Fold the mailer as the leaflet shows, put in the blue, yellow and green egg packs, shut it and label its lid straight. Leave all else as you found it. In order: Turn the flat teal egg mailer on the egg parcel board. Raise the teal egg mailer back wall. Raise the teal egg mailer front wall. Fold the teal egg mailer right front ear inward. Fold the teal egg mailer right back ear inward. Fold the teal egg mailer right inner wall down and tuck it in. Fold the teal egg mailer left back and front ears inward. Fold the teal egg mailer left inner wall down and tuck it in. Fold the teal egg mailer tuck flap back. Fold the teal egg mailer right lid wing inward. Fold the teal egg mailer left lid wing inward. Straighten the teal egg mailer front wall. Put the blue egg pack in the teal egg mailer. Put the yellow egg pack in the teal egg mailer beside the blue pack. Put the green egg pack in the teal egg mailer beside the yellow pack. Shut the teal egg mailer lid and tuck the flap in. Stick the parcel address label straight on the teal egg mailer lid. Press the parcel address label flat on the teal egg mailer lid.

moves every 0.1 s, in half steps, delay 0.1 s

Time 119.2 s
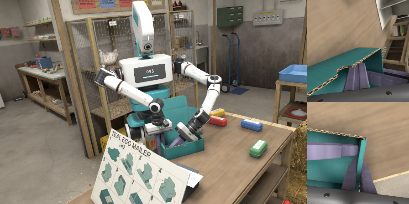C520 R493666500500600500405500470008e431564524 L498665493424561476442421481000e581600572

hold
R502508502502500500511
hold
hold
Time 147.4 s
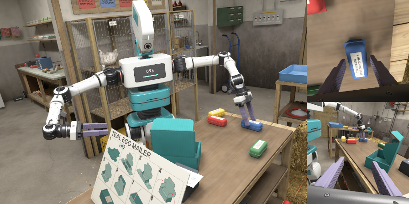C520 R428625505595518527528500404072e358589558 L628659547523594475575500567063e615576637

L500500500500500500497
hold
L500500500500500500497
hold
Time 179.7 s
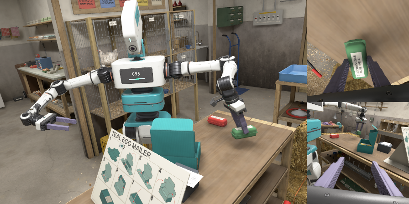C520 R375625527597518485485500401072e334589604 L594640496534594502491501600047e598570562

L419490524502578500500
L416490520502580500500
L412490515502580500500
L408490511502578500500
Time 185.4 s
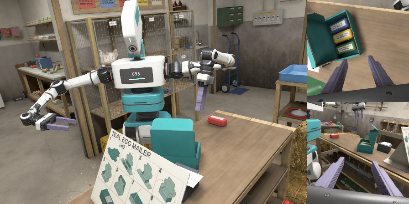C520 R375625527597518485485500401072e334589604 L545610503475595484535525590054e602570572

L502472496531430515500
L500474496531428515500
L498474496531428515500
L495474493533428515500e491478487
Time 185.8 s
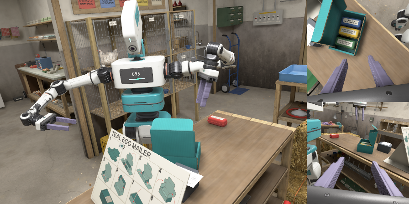C520 R375625526597518485485500401072e334589604 L546603503470595491480503598054e601567569

L489480487535430512500
L482484482535430510500
L478488480537430510500
L478488480537430508500
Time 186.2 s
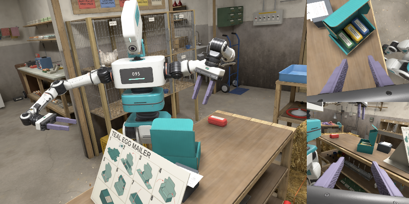C520 R375625526597518485485500401072e334589604 L544598500464593498434476571054e598562565

L474490477538430506500
L470492475538430506500e477472471
L465496468540432504500
L461498466542432502500
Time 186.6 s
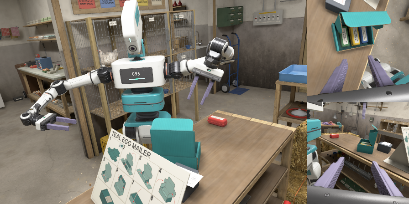C520 R375625526597518485485500401072e334589604 L537596494458591506410458511054e591555556

L457502463542432500500
L456502463542432500500
L450504459544434500500
L444510454545436497500e439480448
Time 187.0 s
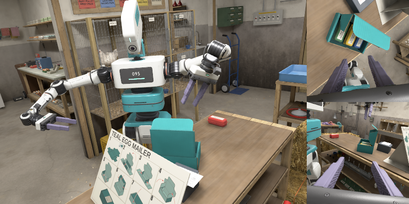C520 R375625526597518485485500401072e334589604 L529596487454588512417462459054e585552549

L441514452545438495500
L441512452543440494500
L450512459539446496500
L457510465532456497500
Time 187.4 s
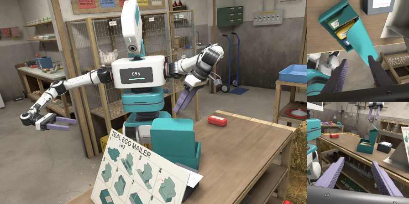C520 R375625526597518485485500401072e334589604 L516598477450584519447487417054e570549536

L469508473522468496500
L478506482516478498500
L489502491508488499500
hold
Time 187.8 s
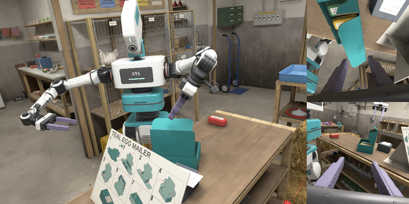C520 R375625526597518485485500401072e334589604 L508600471447582522470506405054e560551530

L500500500
hold
L500504500
L500522500
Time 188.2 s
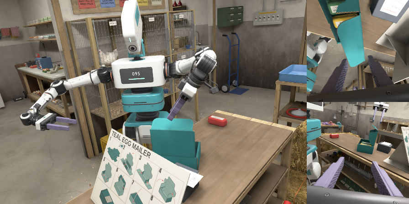C520 R375625527597518485485500401072e334589604 L508600471447582522472507404054e559552530

L500542502500500500503
L503550508
L505546515
L506540519
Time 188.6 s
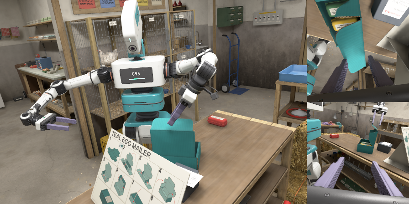C520 R375625526597518485485500401072e334589604 L508608472447582522472507404054e562554530

L506538521502500500495
L508538523504500498500
L508540523506500499491
L508540523
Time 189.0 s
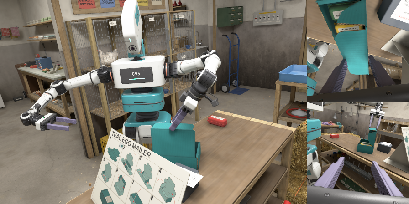C520 R375625527597518485485500401072e334589604 L510617477447581523472509404048e569557533

L508540525
L509542527494500499500
L511544529486500503500
L511540527477500506500e567526551
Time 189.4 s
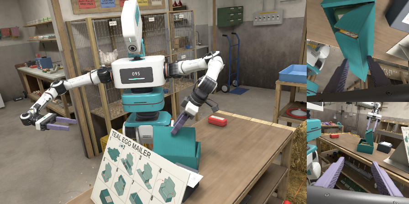C520 R375625527597517485485500401072e334589604 L511625483446582521472506404048e577559538

L509536525471500507497e570530561
L508536521467500509508e566528567
L508536521465500508500e559532568
L506532517467500509500
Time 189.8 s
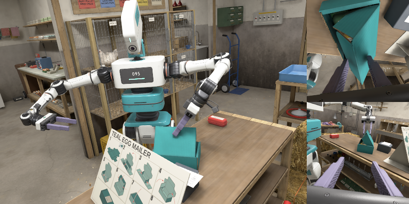C520 R375625527597517485485500401072e334589604 L513631488441581505472486405048e589564548

L507530515469500509500
L505528511473500507500
L503526508477500506507
L503526508
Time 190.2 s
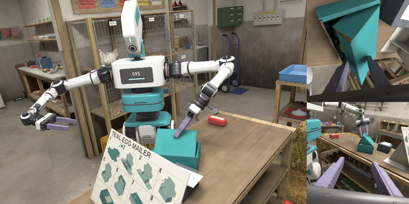C520 R375625527597518485485500401072e334589604 L514638491435575484474459412047e599573563

L503522508502500500500
L505514511517500494500
L505508515529500491514
L506508519535500490500e476490455
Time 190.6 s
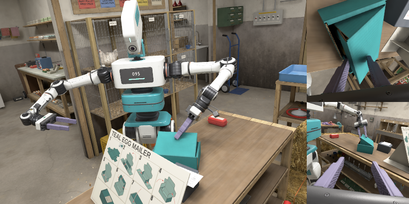C520 R375625527597518485485500401072e334589604 L514641493436575485474461412047e599573563

L506514519537500488500
L505522515535500490500
L501526510531500491500
L501528506525500492500
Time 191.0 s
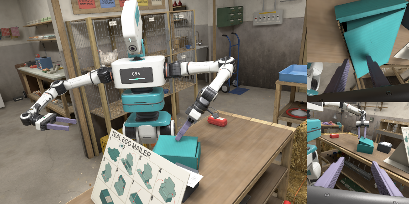C520 R375625526597518485485500401072e334589604 L516645497442581508472489404045e593570552

L500526504517500496500
L500516498
hold
hold
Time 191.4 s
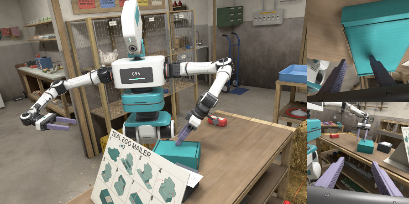C520 R375625527597518485485500401072e334589604 L516648498444581516472500404060e590571548

hold
hold
L500480498
L500452500500500498512
L491420505
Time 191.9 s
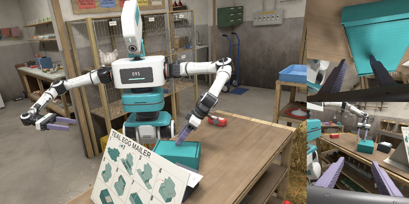C520 R375625526597518485485500401072e334589604 L516646497445582516472500404060e590569549

L484400514498498496500
L473392525499494492500e504456519
L467390531499492488500
L462390534499492488500
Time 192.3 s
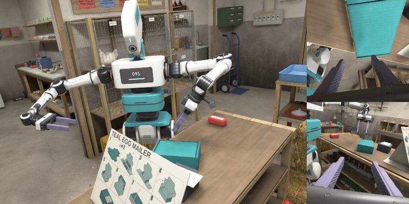C520 R375625526597518485485500401072e334589604 L511624501448584513475500403072e591561553

L462390534499492490500
L464394535499492490500
L466400533499492490500
L473420525499494492500e476450502
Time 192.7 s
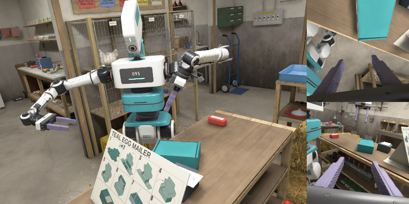C520 R375625526597518485485500401072e334589604 L505603508454589509481500402072e589553554

L480444516498496496500
L489472507500498498500
L498492504
L500500500
